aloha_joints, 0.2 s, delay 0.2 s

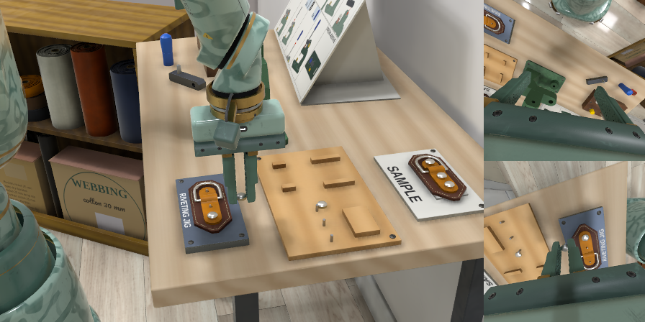R joints -38 124 7 120 99 -46 -12, 377 -383 54, 0 0 -100, -95 30 -1, 13. L joints 119 4 -101 97 -100 95 -119, 409 -51 233, 0 0 -100, 0 100 0, 110. Torso joints 278. Camera 124 -981 499, 34 78 -52, 91 -42 -4
[2.083, 0.065, -1.756, 1.693, -1.743, 1.650, -2.072, 1.00, -0.668, 2.158, 0.118, 2.100, 1.736, -0.807, -0.203, 0.12, 0.278]

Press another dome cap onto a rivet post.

[2.084, 0.065, -1.756, 1.693, -1.744, 1.649, -2.071, 1.00, -0.708, 2.203, 0.132, 2.248, 1.546, -0.786, 0.017, 0.00, 0.278]
